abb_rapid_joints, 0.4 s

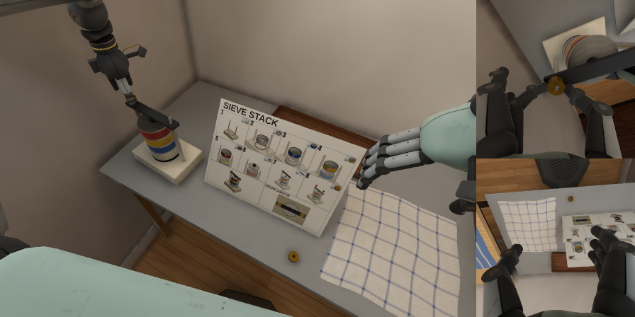R joints 153 45 -116 136 -73 44 102, 355 -197 394, 1 0 -100, 24 97 0, 112, tips 0 -65 145, 23 64 147, 0 64 147, -23 64 147. L joints 121 45 -136 67 -77 29 152, 599 478 259, 0 0 -100, -70 -71 0, 23, tips 0 22 144, 23 -80 145, 0 -18 146, -23 -78 145. Torso joints 752. Base. Camera 127 18 690, 59 14 -80, 24 -97 0
T_ROB_R: MoveAbsJ [153.1,44.7,-116.1,135.9,-73.5,43.9,101.6], vmax, fine, tool0;
T_ROB_R: g_MoveTo 111.9;
T_ROB_R: Set_thumb [0.0,-65.2,144.8];
T_ROB_R: Set_index [23.0,63.6,147.2];
T_ROB_R: Set_middle [0.0,64.4,146.6];
T_ROB_R: Set_ring [-23.0,64.0,146.6];
T_ROB_L: MoveAbsJ [121.2,45.1,-136.2,67.3,-76.7,28.5,152.4], vmax, fine, tool0;
T_ROB_L: g_MoveTo 22.8;
T_ROB_L: Set_thumb [0.0,22.1,144.2];
T_ROB_L: Set_index [23.0,-80.0,144.6];
T_ROB_L: Set_middle [0.0,-18.4,145.7];
T_ROB_L: Set_ring [-23.0,-78.0,145.1];
Set_torso [751.6];
Set_base [0.0,0.0,0.0];

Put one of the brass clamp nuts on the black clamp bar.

T_ROB_R: g_MoveTo 112.3;
T_ROB_R: Set_thumb [0.0,-65.6,144.7];
T_ROB_R: Set_index [23.0,64.0,147.1];
T_ROB_R: Set_middle [0.0,64.3,146.6];
T_ROB_R: Set_ring [-23.0,64.1,146.5];
T_ROB_L: MoveAbsJ [122.4,44.0,-139.7,67.7,-74.4,30.7,135.5], vmax, fine, tool0;
T_ROB_L: g_MoveTo 7.8;
T_ROB_L: Set_thumb [0.0,7.6,139.2];
T_ROB_L: Set_index [23.0,-79.6,144.8];
T_ROB_L: Set_middle [0.0,3.0,136.7];
T_ROB_L: Set_ring [-23.0,-77.7,145.3];
Set_base [0.2,0.1,0.0];
